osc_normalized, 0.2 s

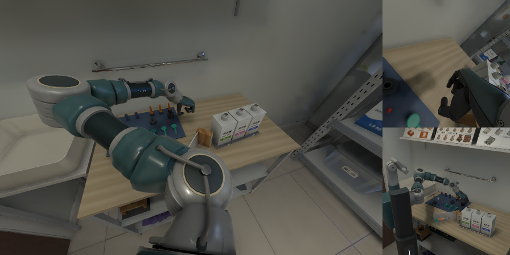R 149 -645 106, 0 1 -100, -76 -65 0, 14, tips 17 26 107, 17 67 108, 6 43 74, -10 40 66, -21 39 59. Base. Head -84 45. Camera 61 -86 565, 7 -70 -71, -99 -10 0

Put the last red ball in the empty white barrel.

[0.254, -0.031, -0.142, 0.000, 0.000, 0.000, 0.70, 0.000, 0.000, 0.000, 0.000, 0.000, 0.000, 0.000, 0.000, 0.000, 0.000, 0.000, 0.000, 0.000, 0.000, 0.000, 0.000, 0.000, 0.000, 0.000, 0.000]
